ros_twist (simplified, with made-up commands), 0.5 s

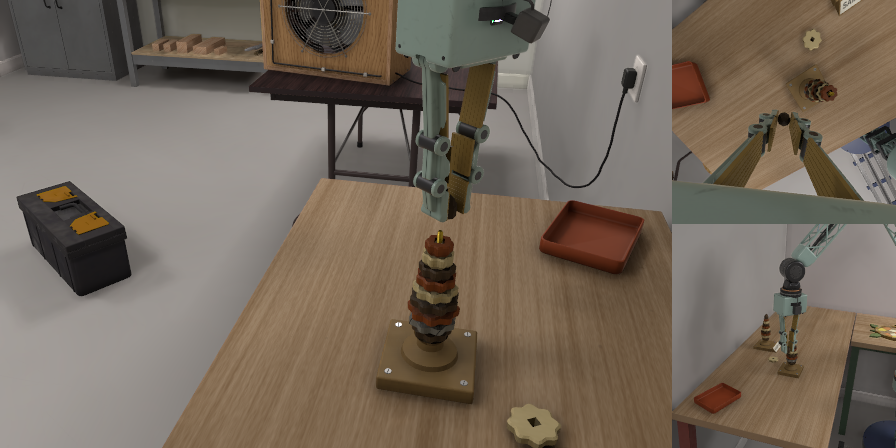R 667 426 997, -1 -1 -100, -65 -76 2, 24. Base. Camera 690 -229 1323, -20 85 -49, 97 23 0

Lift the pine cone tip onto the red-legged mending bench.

twist: {linear: {x: 0.001, y: 0.007, z: -0.207}, angular: {x: 0.02, y: 0.00, z: -1.24}}
gripper: {position: 0.019}
cmd_vel: {linear: {x: 0.000, y: 0.000}, angular: {z: 0.000}}
